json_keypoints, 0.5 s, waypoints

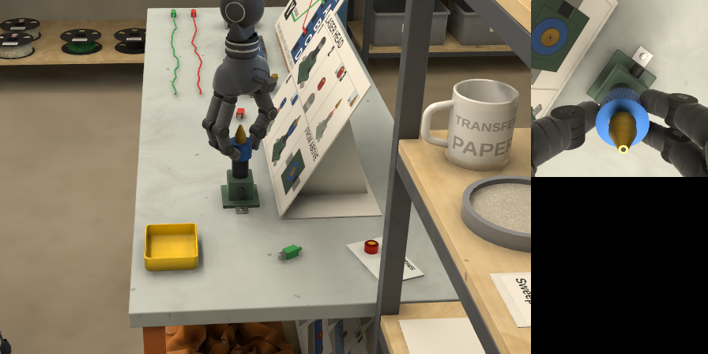R 735 -408 117, 0 -1 -100, -93 -37 0, 32, tips 0 -27 176, 15 26 178, -15 28 178. Camera 348 -1838 849, 26 84 -48, 96 -28 2
{"arm": {"points": [734.7, -407.1, 236.6, 759.0, -398.4, 116.6, 711.0, -417.3, 116.6], "thumb": [0.0, -27.1, 176.0], "index": [15.2, 26.4, 177.7], "middle": [-15.2, 27.6, 177.6]}}

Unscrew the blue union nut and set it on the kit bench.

{"arm": {"points": [731.4, -404.0, 237.2, 736.1, -385.9, 117.2, 727.3, -422.5, 117.2], "thumb": [0.0, -5.4, 167.9], "index": [15.2, 10.0, 172.5], "middle": [-15.2, 12.6, 173.4]}}
